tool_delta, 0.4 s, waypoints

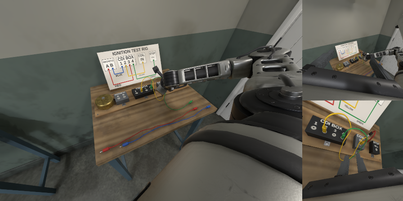R 70 375 492, -5 71 70, 59 -55 59, 22. L -224 -46 42, 21 18 96, 96 17 -24, 110. Base. Head -40 45. Camera 500, 0 71 71, 100 0 0

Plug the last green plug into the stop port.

R448512488492481452500 L500500500 B500500500
